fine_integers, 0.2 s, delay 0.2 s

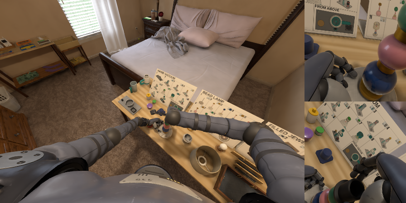R 467 -42 249, 0 0 -100, 99 -11 0, 46, tips 15 16 124, 24 77 125, 6 77 125, -10 41 66, -21 40 59. L 481 -12 39, -33 -71 -63, -91 42 0, 33, tips 17 -13 124, 16 -79 125, 6 -43 73, -10 -41 65, -21 -40 58. Base. Camera 123 13 857, 60 10 -79, 16 -99 0
46693,-4229,24938,23350,21008,-38,4560,1524,1635,12422,2376,7669,12516,621,7721,12533,-990,4052,6604,-2110,3958,5929,48142,-1171,3903,12468,-19565,6045,3322,1726,-1281,12397,1634,-7862,12503,612,-4344,7274,-970,-4062,6477,-2095,-3971,5823,0,0,0

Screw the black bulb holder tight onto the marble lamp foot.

46610,-4258,24926,12533,28849,-104,4556,1551,1562,12420,2374,7707,12515,617,7775,12528,-993,4055,6626,-2115,3915,5957,48034,-1117,3593,12520,-19576,5970,3765,1521,-1024,12402,1512,-8310,12517,615,-4349,7215,-973,-4062,6483,-2147,-3985,5759,-3,-1,-3
